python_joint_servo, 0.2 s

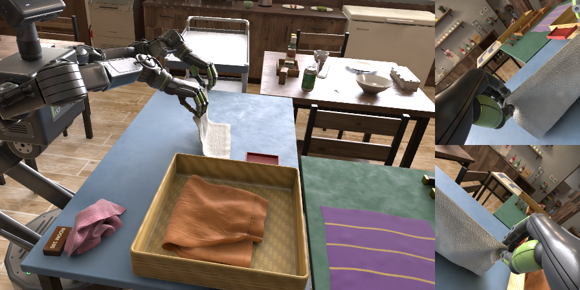R joints 119 22 -107 104 57 -63 85, 561 -3 168, 34 6 -94, 92 16 35, 0, tips 17 43 122, 21 57 125, 4 58 125, -12 53 122, -28 55 109. L joints 79 57 -57 111 60 -68 36, 559 221 167, 33 -8 -94, -91 26 -34, 0, tips 15 -44 122, 21 -58 125, 4 -57 124, -12 -54 122, -28 -57 109. Torso joints 242. Base. Camera 733 -1009 667, -8 85 -52, 99 13 5
right.servo_j([2.077, 0.391, -1.867, 1.809, 0.987, -1.104, 1.491])
right.gripper.move(0.000)
right.move_thumb(0.017, 0.043, 0.122)
right.move_index(0.021, 0.057, 0.125)
right.move_middle(0.004, 0.058, 0.125)
right.move_ring(-0.012, 0.053, 0.122)
right.move_little(-0.028, 0.055, 0.109)
left.servo_j([1.375, 0.996, -0.988, 1.933, 1.042, -1.182, 0.625])
left.gripper.move(0.000)
left.move_thumb(0.015, -0.044, 0.122)
left.move_index(0.021, -0.058, 0.125)
left.move_middle(0.004, -0.057, 0.124)
left.move_ring(-0.012, -0.054, 0.122)
left.move_little(-0.028, -0.057, 0.109)
torso.move(0.242)
base.move(0.000, 0.000, 0.000)

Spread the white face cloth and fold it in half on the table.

right.servo_j([2.083, 0.396, -1.883, 1.868, 1.002, -1.124, 1.529])
right.move_thumb(0.017, 0.052, 0.118)
right.move_index(0.021, 0.049, 0.122)
right.move_middle(0.005, 0.055, 0.124)
left.servo_j([1.354, 1.027, -0.996, 1.997, 1.046, -1.206, 0.658])
left.move_thumb(0.017, -0.052, 0.119)
left.move_index(0.020, -0.052, 0.122)
left.move_middle(0.004, -0.055, 0.123)
